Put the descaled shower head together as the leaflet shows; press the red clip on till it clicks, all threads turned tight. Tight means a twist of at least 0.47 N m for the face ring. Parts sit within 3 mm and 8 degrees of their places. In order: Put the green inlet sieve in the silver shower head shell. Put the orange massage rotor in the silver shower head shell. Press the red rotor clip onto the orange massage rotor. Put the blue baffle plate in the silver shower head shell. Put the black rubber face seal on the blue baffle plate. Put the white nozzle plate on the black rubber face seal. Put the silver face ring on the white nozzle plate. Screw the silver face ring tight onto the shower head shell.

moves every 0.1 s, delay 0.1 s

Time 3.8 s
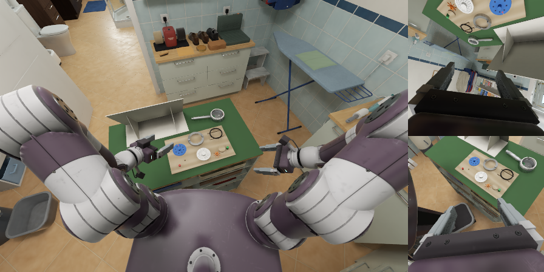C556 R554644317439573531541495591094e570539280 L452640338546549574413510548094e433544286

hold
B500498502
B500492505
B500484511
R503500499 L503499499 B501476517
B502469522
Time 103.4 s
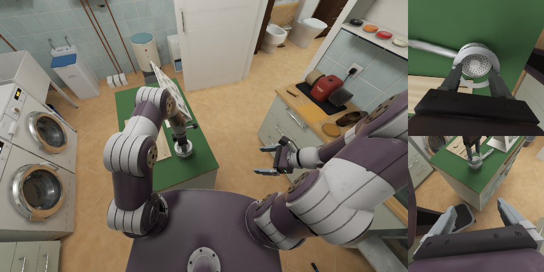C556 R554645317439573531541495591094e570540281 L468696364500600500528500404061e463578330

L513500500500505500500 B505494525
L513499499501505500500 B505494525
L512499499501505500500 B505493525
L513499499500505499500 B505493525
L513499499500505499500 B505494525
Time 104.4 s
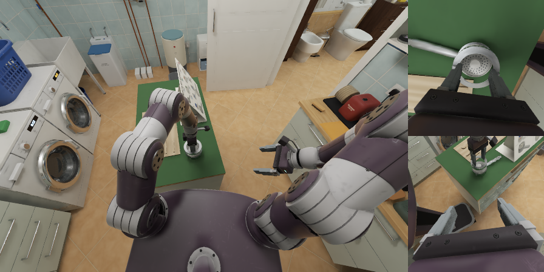C556 R554645317439573531541495591094e570540281 L482696363500600501510501401061e472579329

L512499498500505499500 B505494524
L511499498500504500500 B505494524
L511499497500504500500 B504494523
L511499496500504500500 B504494522
L511499496500504500500 B504494522
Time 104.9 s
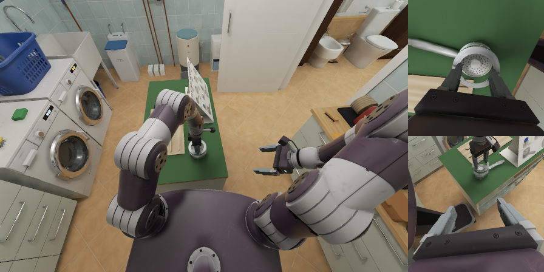C557 R554645317439573531541495591094e570540280 L489696362500600500502500400061e476579327

L511499496500504499500 B504495521
L509500496500504499500 B504495521
L508500496500504500500 B504495520
L508499497500504500500 B504495518
L508499497500504500500 B504496517
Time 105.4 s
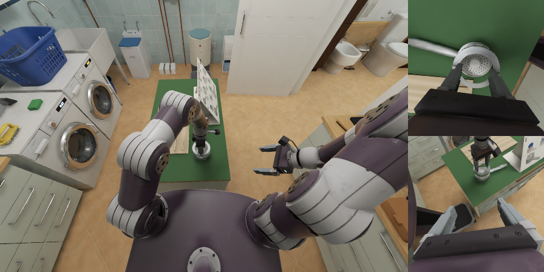C557 R554645317439573531541495591094e570540280 L495696361500600501494501400061e480580326

L508499496500503500500 B503496517
L507499497500503499500 B503496516
L506498497500503499500 B503496515
L506499497500503500500 B502497513
L506499497500502500500 B502497512
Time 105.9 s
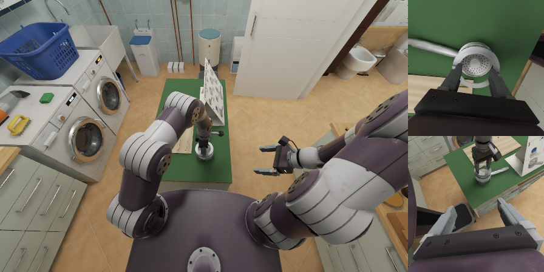C556 R554645317439573531541495591094e570540280 L499696359500600500488500401061e482580325

L505499497500502500500 B502497511
L504499498 B502497510
L503499498500501500500 B502498508
L502499498501502499500 B501499507
L501499498 B501499505
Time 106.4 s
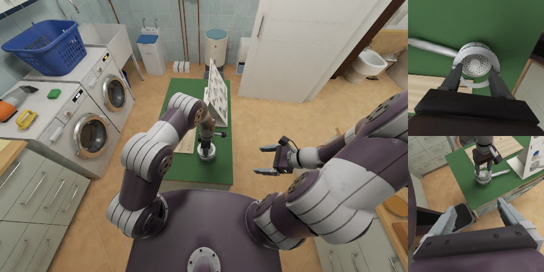C556 R553645317439573531541495591094e569540280 L501696359500600500485500401061e483580324

L501499498500501500500 B501499504
L501499498 B501499503
hold
hold
hold
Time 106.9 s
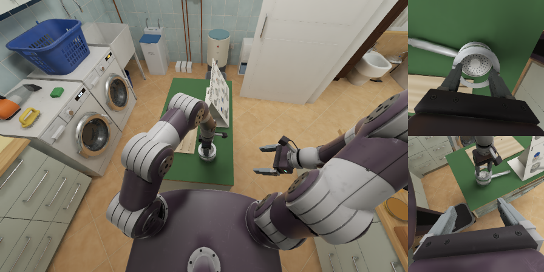C557 R554646317439573531541495591094e569540280 L502696358500600500484500401061e484580324

hold
hold
hold
hold
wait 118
R497506509500500500494
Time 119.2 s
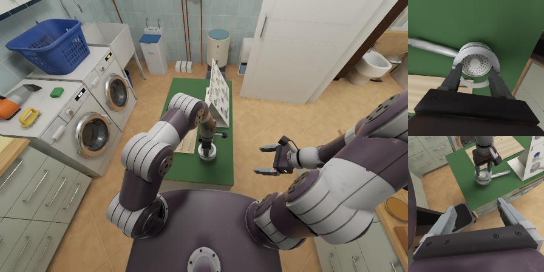C556 R554645317439573531541495591094e570540280 L502696358500600501484501401061e484580324

R495514521500500500483
R493522532
R492527539500500501489
R491529543500500501500
R491530544500500501488
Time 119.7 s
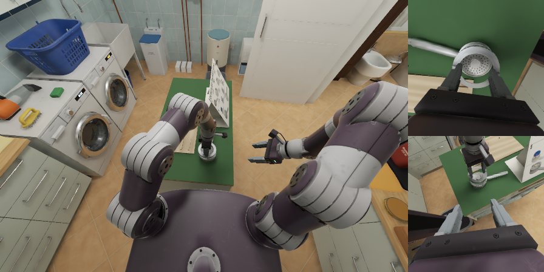C557 R550658334437572529540497592066e574551297 L502696358500600501484501401061e484580324

R491530543
R491530543501501500489
R491530544501501500500
R491530545500501500489
R491530545500501501500
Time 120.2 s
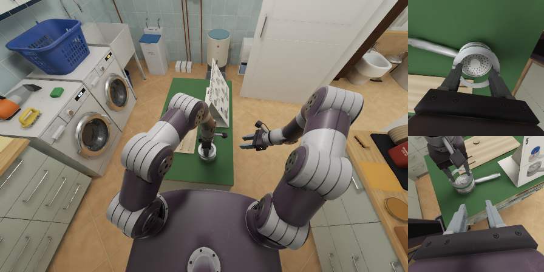C557 R546674358436572528539499592032e573569317 L502696358500600501484501401061e484580324

R491529544501501501490
R490530543501501500500
R489529541501501500494
R486527537
R483525533
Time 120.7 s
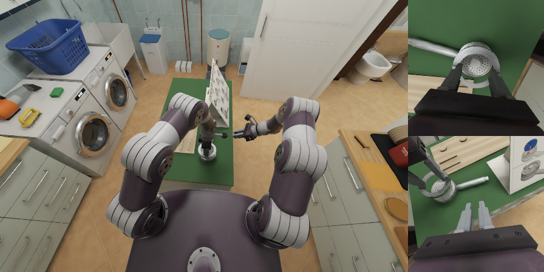C557 R540690380435571528539500592016e569590329 L502696358500600501484501401061e484580324

R480524529
R477522525 L499500499
R475520521 L500505499
R475518519501501500497 L501509500
R477516516501501500497 L501511500
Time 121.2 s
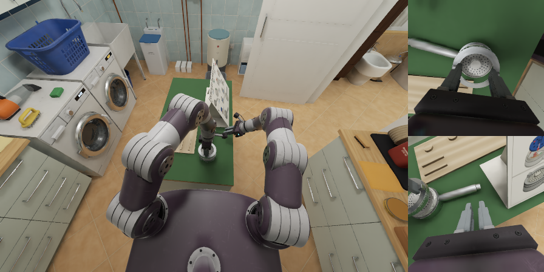C557 R528702393435571528540500592015e560606335 L503698358500600501484501401061e485582324

R480514512 L501511500
R487508507 L500507499
hold
L500499499
hold
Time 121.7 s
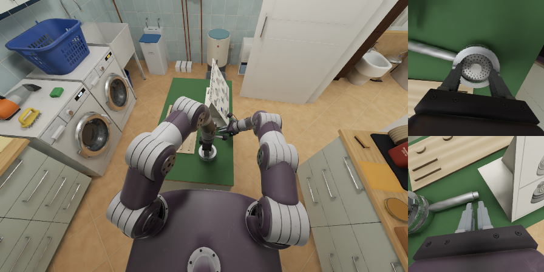C557 R523706397435571529540500592013e557612336 L503701358500600500484500401061e486585325

hold
hold
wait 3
R499498498
L499499499
R499498499
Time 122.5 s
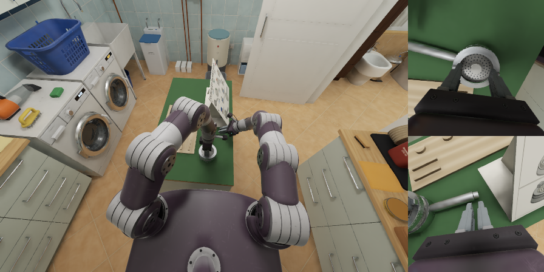C557 R523706397435570529540500592013e556612336 L503701358500600501484501401061e486585325

hold
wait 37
R492505499
R486510500499500500500
R484512501
R487511502
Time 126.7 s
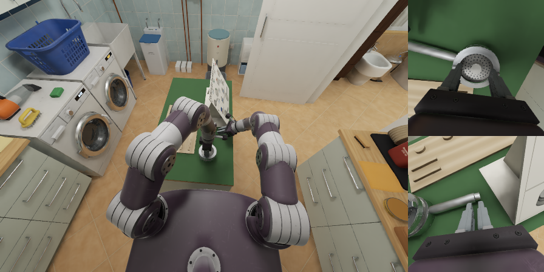C557 R519709397435571528540501592013e554616336 L503701358500600501484501401061e486585325

R490508501
R494504501
R497502500
hold
hold
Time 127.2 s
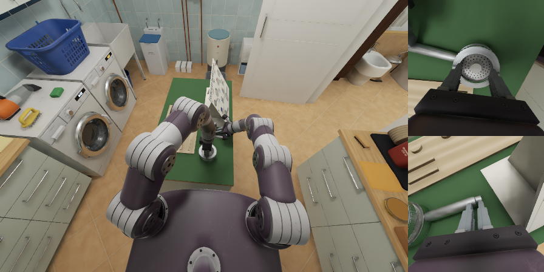C556 R516712398435570528540501592013e552619336 L503701358500600501484501401061e486585326

hold
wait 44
L500500500500499500500
L500501500500498500500
hold
L500500499500499500500
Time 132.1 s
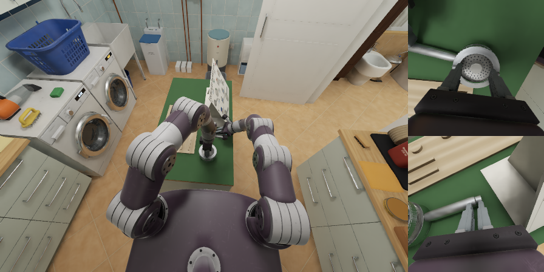C557 R516712398435570528540501592013e552619336 L503702359500600500486500401061e486585326

L500501499500497500500
L499502499500496500500
L499502500500494500500
L499502500500493500500
L499502499501493500500
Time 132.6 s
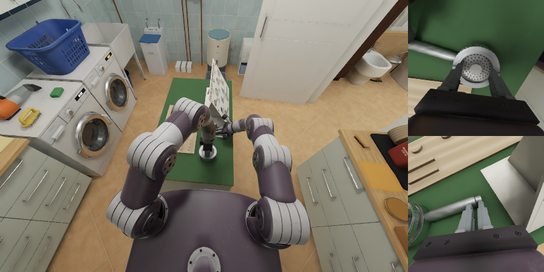C557 R516712398435570528540501592013e552619336 L504703359500600500493500400061e486586326

L499502499501494500500
L499502499500495500500
hold
L499502499
hold
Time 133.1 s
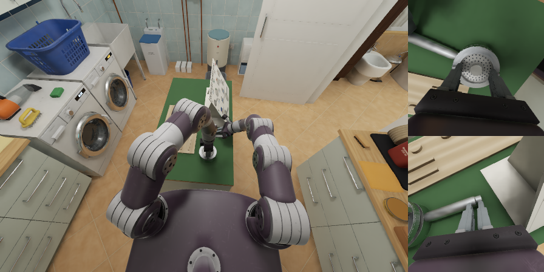C556 R516712399435570528540500592013e552619336 L504704359499600502501502400061e486587326

hold
hold
hold
hold
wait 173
L499501499499512500511
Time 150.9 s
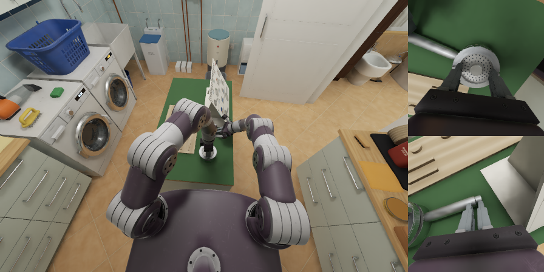C556 R516712399435570528540500592013e552619336 L504704359500600501501501400061e486587326

L499501499499526500500
L499501499499540500500
L499501499499548500500
L499501499499552500500
L499501499499553500500
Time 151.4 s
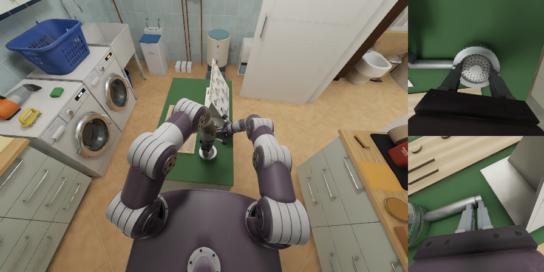C556 R516712399435570528540501592013e552619336 L504704359500600501444501417061e486587326

L499501499499553501500
L499501499499552501500
L498500499499553501500
L498500499499553501500
L498500499499553501500
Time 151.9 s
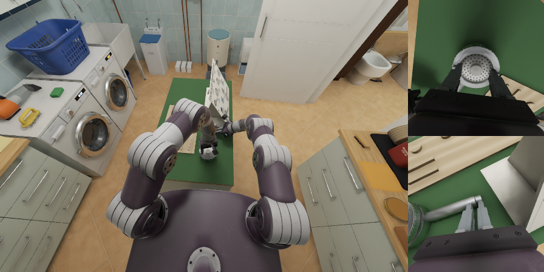C557 R516712399435570528540501592013e552619336 L504704359500600501400500500061e486587326

L499500499499552501500
L499500499500552501500
L499500499500552501500
L499499499500552501500
L499499499500552501500
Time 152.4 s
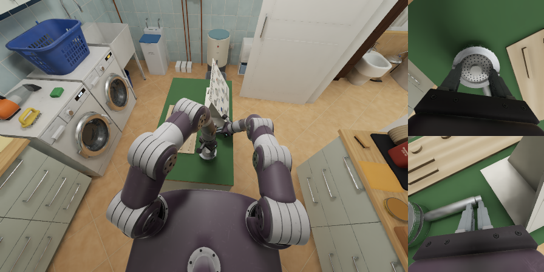C557 R516712398435570528540501592013e552619336 L504704359500600500443500582061e486587326

L499499499500552500500
L499499499500552500500
L499499499500552500500
L499499499500549500500
L499499499500531500500
